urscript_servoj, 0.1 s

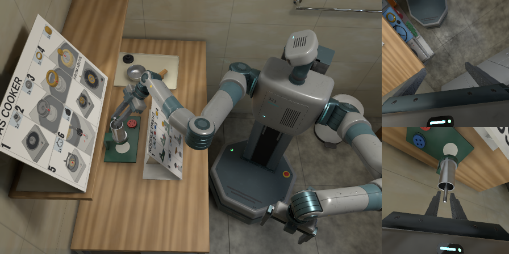R joints 104 -4 88 127 123 83 89, 483 -651 261, 56 -42 -71, 60 80 0, 30. L joints 119 28 -101 82 115 -97 53, 646 161 347, 0 0 -100, 0 100 0, 128. Torso joints 655. Base. Camera 1101 -14 1505, -50 -22 -84, -45 89 4
servoj([1.8120, -0.0720, 1.5350, 2.2216, 2.1382, 1.4461, 1.5508]) # right
rq_move(195) # right
servoj([2.0758, 0.4853, -1.7588, 1.4340, 2.0012, -1.6852, 0.9324]) # left
rq_move(0) # left
set_torso([0.655])
set_base([0.000, 0.000, 0.0000])

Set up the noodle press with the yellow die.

servoj([1.8786, -0.0566, 1.4608, 2.3084, 2.0452, 1.5162, 1.4669]) # right
servoj([2.0764, 0.4856, -1.7586, 1.4354, 2.0013, -1.6851, 0.9336]) # left
set_base([0.000, 0.000, 0.0003])
